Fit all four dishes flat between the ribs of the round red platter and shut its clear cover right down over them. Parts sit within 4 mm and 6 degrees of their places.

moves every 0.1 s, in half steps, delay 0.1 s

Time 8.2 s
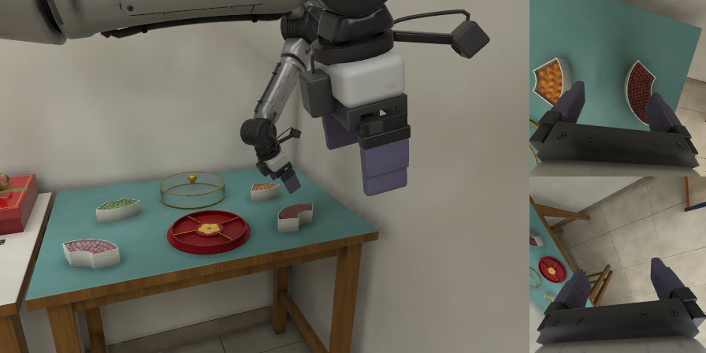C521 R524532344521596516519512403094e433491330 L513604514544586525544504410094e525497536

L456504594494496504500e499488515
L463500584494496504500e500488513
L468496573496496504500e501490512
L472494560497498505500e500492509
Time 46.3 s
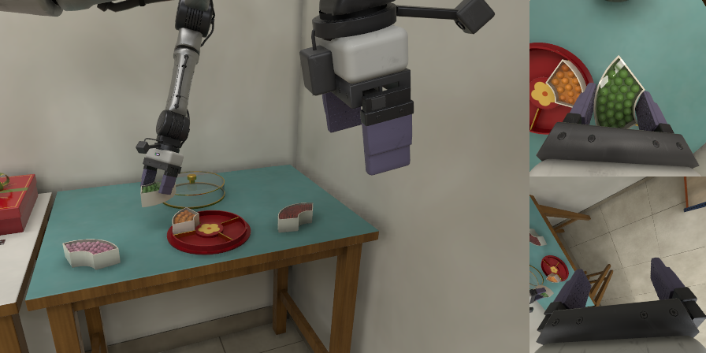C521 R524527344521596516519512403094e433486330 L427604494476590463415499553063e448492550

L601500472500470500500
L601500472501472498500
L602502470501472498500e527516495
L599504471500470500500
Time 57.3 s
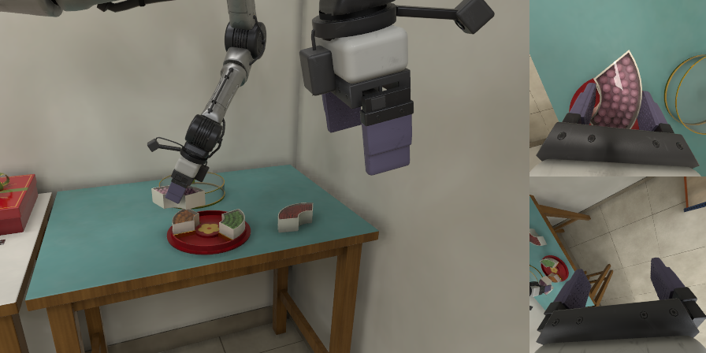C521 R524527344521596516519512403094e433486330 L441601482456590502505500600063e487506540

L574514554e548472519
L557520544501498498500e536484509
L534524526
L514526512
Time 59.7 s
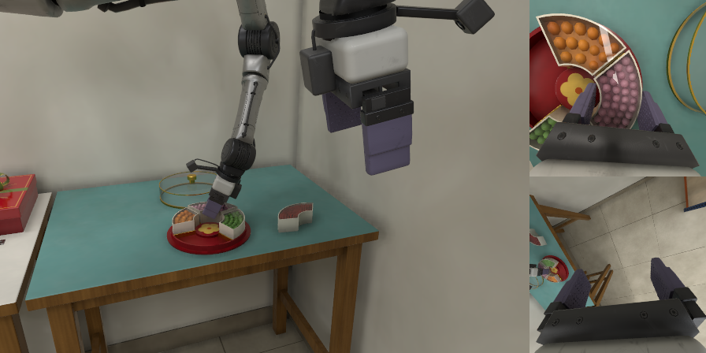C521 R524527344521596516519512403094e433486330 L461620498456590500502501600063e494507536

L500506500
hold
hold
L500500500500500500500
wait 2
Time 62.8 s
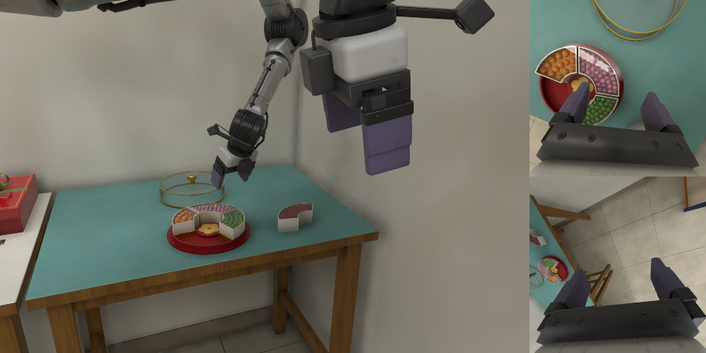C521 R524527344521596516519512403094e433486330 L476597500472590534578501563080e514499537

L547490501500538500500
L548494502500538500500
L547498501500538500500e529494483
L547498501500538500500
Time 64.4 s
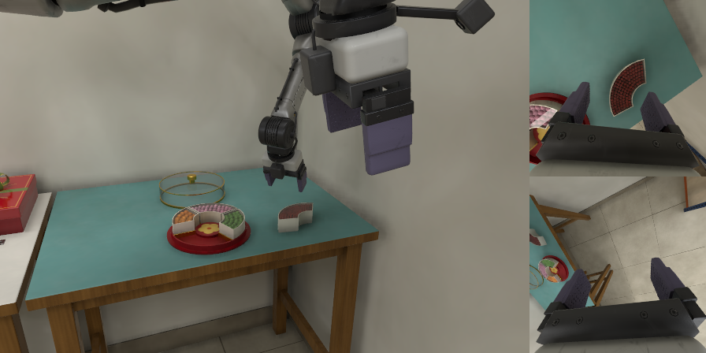C521 R524527344521596516519512403094e433486330 L516601500520590539589501454080e530495527

L521542497500532500500
L514546498500526500500
L507544499498514499500
L503534499e489520477
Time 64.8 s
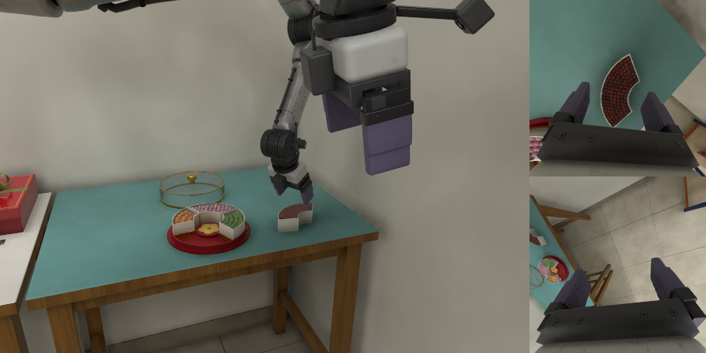C521 R524527344521596516519512403094e433486330 L521609500528590534576501435080e529499522

L500518500
L501506498
hold
hold
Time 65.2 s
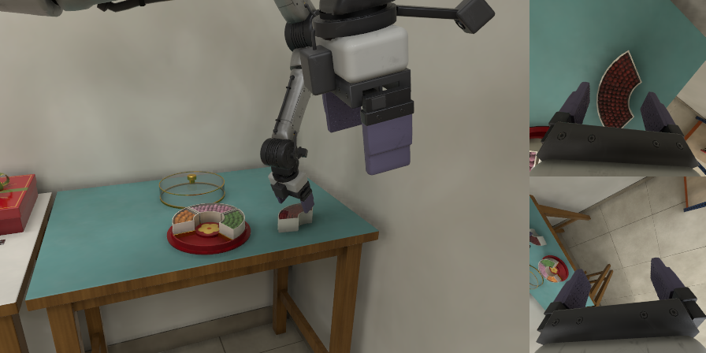C521 R524527344521596516519512403094e433486330 L522615499530590532574500432080e527502519

L500508500
L500518500
L498526499
L498530499
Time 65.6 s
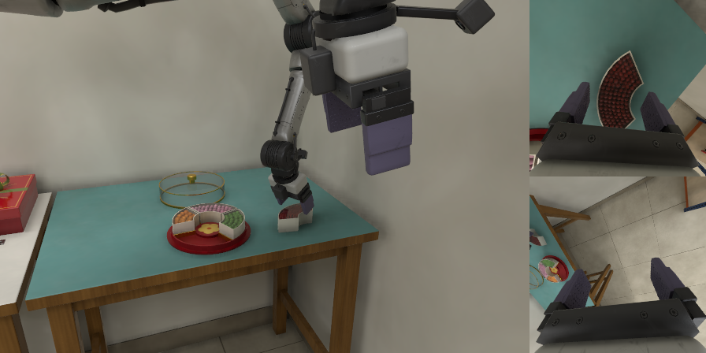C521 R524527344521596516519512403094e433486330 L522616500529590532574500432080e526503518

L500526500
L500518500
L500510500
L500504500
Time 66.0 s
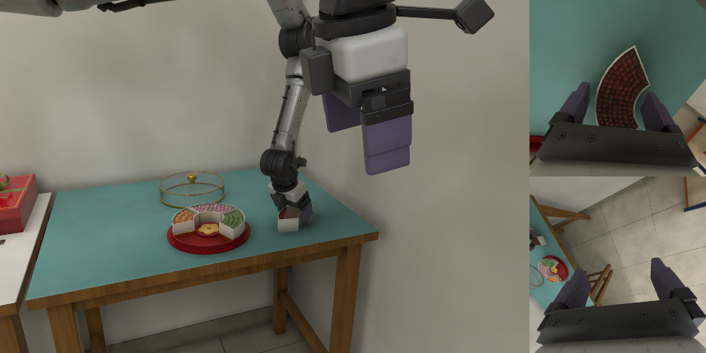C521 R524527344521596516519512403094e433486330 L521622500529590532574500432080e523506515

hold
hold
L500500500501500498479
L500500500
hold
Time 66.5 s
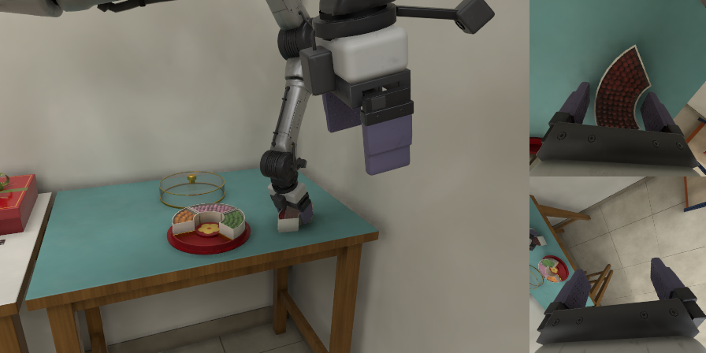C521 R524527344521596516519512403094e433486330 L522623500529590532574500432080e523507515

hold
hold
hold
hold
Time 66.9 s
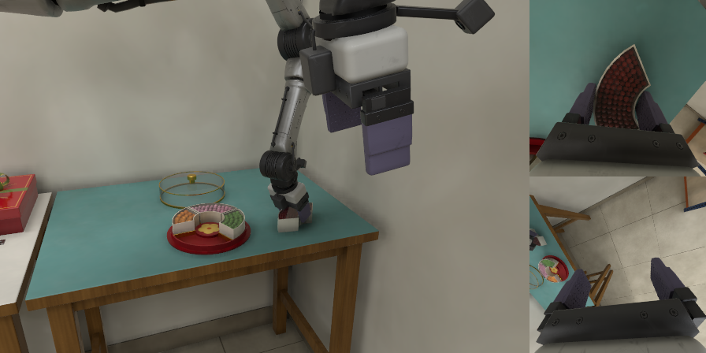C521 R524527344521596516519512403094e433486330 L521623500530590533574500432063e522507514

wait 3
L500492500500494500500
L497482501500486500500
L496474500500478500500
L492466498500474500500
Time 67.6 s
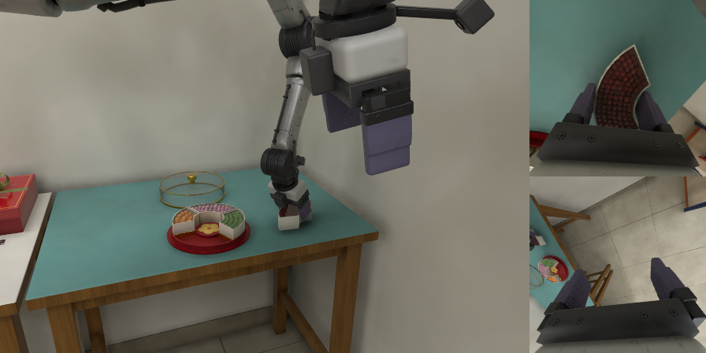C521 R524527344521596516519512403094e433486330 L521620500528590535578500438063e523506516

L487462496500468500500
L481460493500462500500
L474462489500462500500
L471466486499462502500
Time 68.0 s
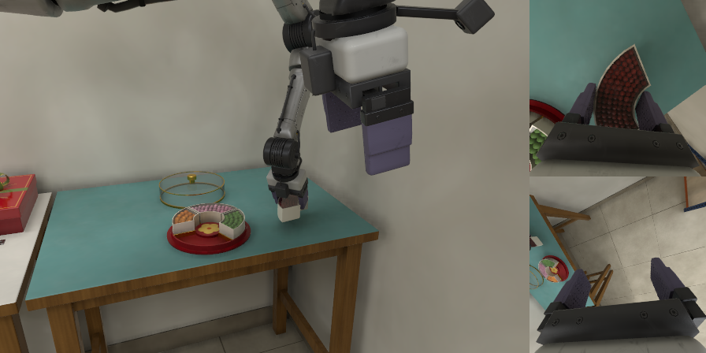C521 R524527344521596516519512403094e433486330 L518612498518590540591500460063e526502520

L467472486500462500500
L463476484500462500500
L458480481500462500500e496502500
L459484480500462500500e495504497
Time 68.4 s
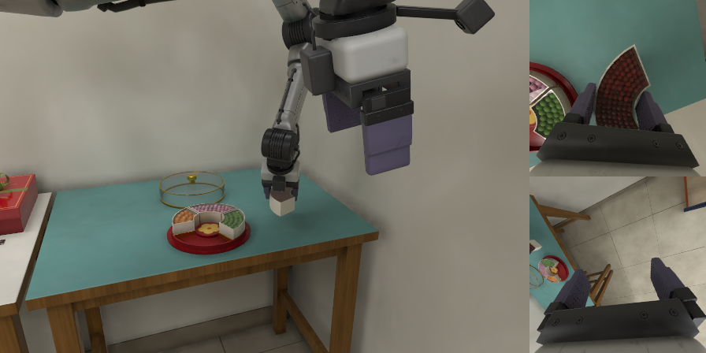C521 R524527344521596516519512403094e433486330 L510606495505590544599500487063e525501523

L460488478500462500500e488508501
L457490479501462503500
L457490479500462500500
L458492477500462500500
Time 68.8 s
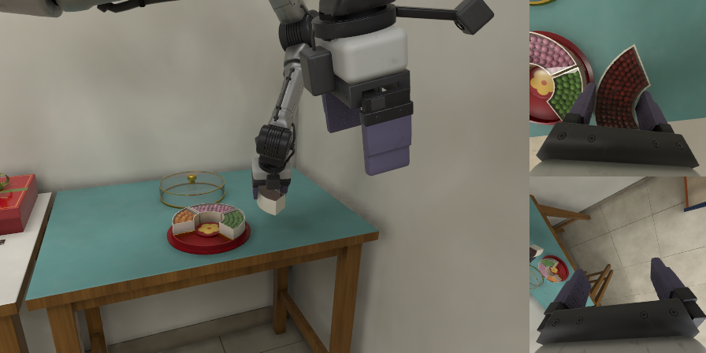C521 R524527344521596516519512403094e433486330 L501603490492590544599501516063e523502523

L455496478500462500500
L456498476500462500500
L456498476500462500500
L458498477500462500500
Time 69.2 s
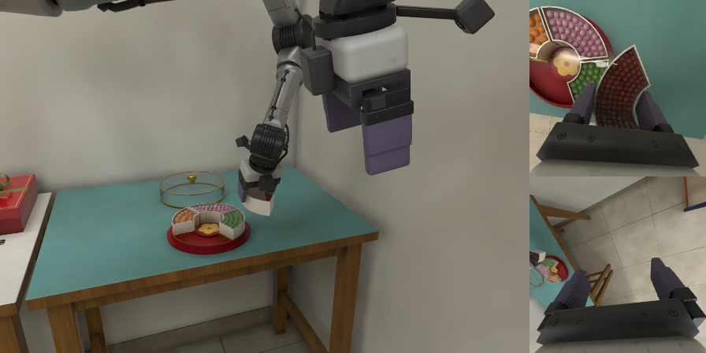C521 R524527344521596516519512403094e433486330 L493603486482590540591500541063e519505524

L455500478499462502500
L458500477500462500500
L458498477500462500500
L456498476500462500500
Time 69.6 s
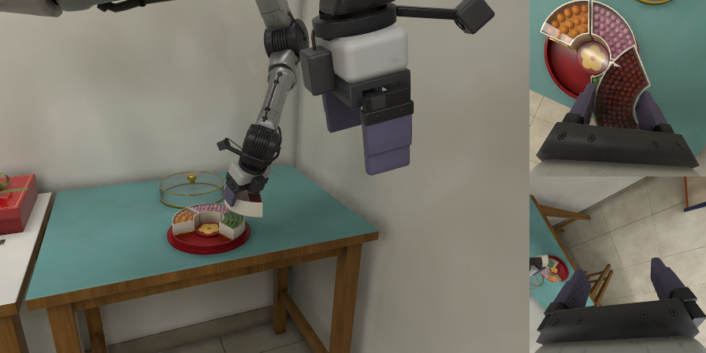C521 R524527344521596516519512403094e433486330 L482602480470590533573500568063e513507524

L458500477500462500500
L458500477500464500500
L459500475500464500500
L458500477500462500500e472508506
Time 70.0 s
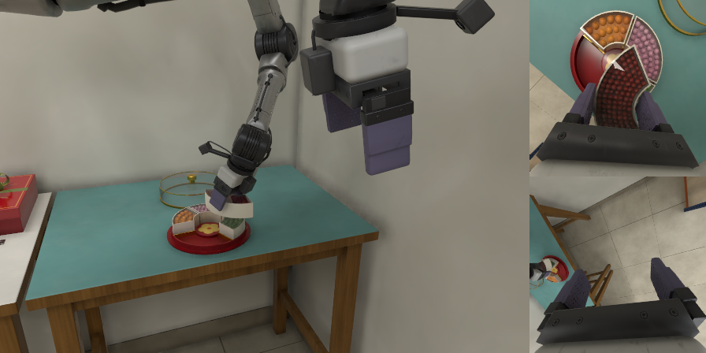C521 R524527344521596516519512403094e433486330 L473602475462590523551500586063e506509526

L459502475498462499500
L459504475498464499500
L458508477499468502500
L461512479500474500500
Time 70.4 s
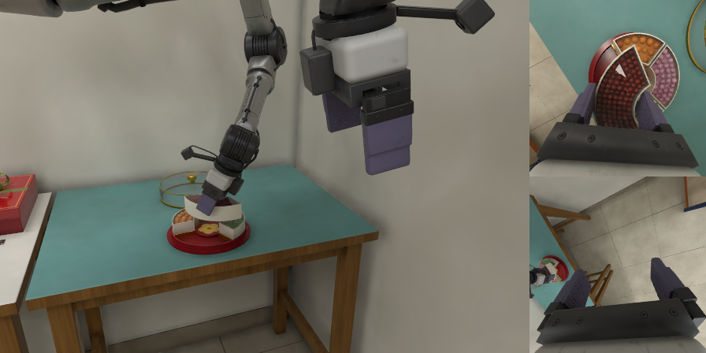C521 R524527344521596516519512403094e433486330 L464603469457590511525500597063e499511527

L474520485500484500500
L486524493500492500500
L497518496
L501512498
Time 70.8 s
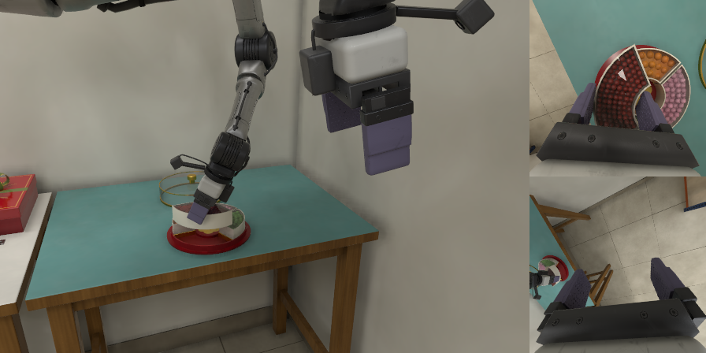C521 R524527344521596516519512403094e433486330 L459607466456590506515500599063e493514525

L500508500
L500506500
hold
L500500500
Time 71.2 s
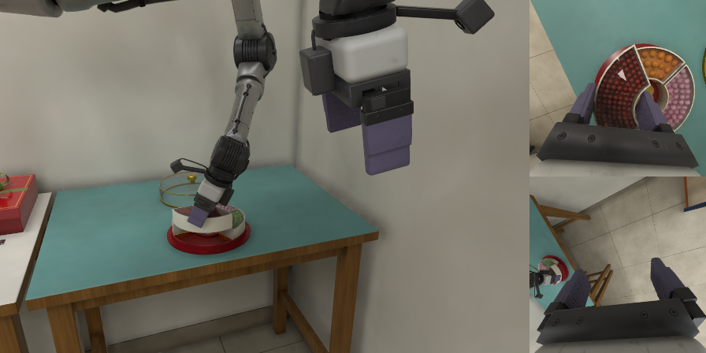C521 R524527344521596516519512403094e433486330 L459610466456590506515500599063e492515524

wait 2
L500506500
L498514499
L498520499
L500524500
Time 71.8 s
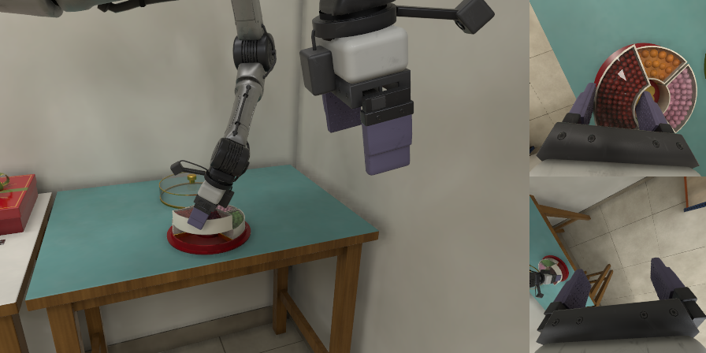C521 R524527344521596516519512403094e433486330 L458611466456590506515500599063e491515523

L502524501
L500522500
L500518500
L502514501
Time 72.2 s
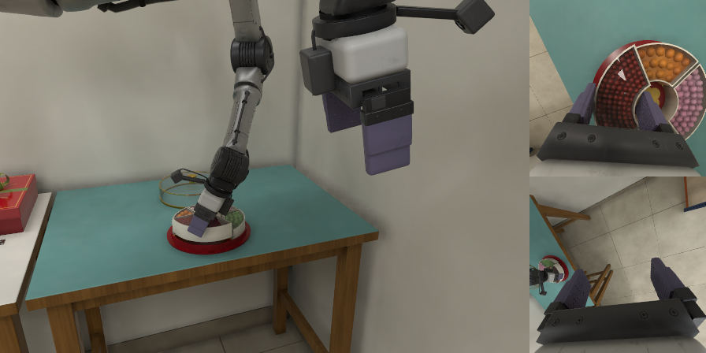C521 R524527344521596516519512403094e433486330 L458616466456590506515500599063e490517520

L502512501
L500510500
L498508499
L500508500
